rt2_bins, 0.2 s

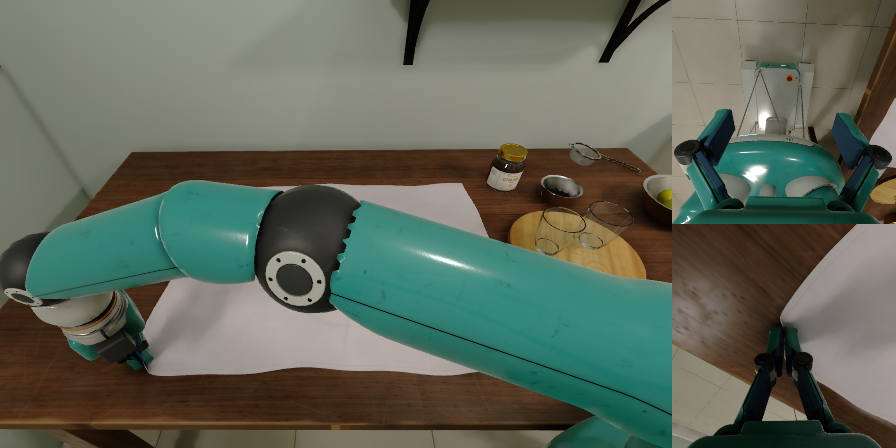R 663 -358 16, 6 -7 -100, -75 -66 0, 2. L 438 -36 231, 0 0 -100, 0 -100 0, 96. Camera 357 -134 506, 1 -72 -69, -100 0 -1

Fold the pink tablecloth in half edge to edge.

0 123 128 135 129 127 124 244 128 128 128 128 128 128 0
